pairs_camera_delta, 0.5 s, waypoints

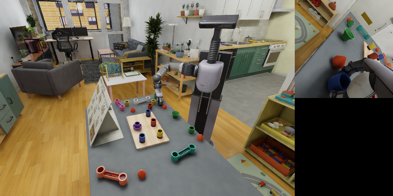R 106 37 1166, 1 87 49, 14 49 -86, 33, tips 13 16 104, 20 61 105, 6 61 105, -8 34 55. Base. Camera 636, 0 -87 -49

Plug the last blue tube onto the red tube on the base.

position x=+0 y=+2 z=+0 grip=-20 thumb thumb_x=+1 thumb_y=+20 thumb_z=-5 index index_x=-1 index_y=-10 index_z=-2 middle middle_x=+0 middle_y=-10 middle_z=-3 ring ring_x=+0 ring_y=+0 ring_z=-2
